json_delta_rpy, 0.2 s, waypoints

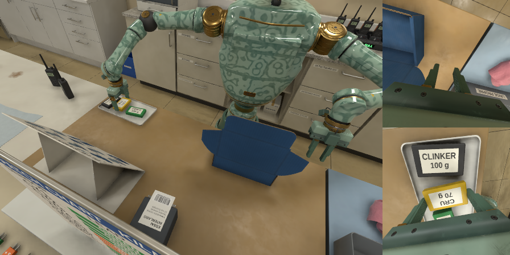R 332 -643 32, -2 0 -100, -100 3 2, 94. L 485 264 157, 26 -3 -97, 7 100 -1, 35. Base. Camera 1026 -59 717, -67 -18 -72, -30 95 4

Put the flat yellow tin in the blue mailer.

{"right": {"position": {"x": 1.0, "y": 2.0, "z": 44.5}, "rotation": {"roll": 0.0, "pitch": -0.1, "yaw": -0.1}, "grip": 0.77}, "left": {"position": {"x": -0.4, "y": 0.3, "z": 0.4}}, "base": {"forward": 0.1, "left": -0.1, "turn_left": 0.0}}
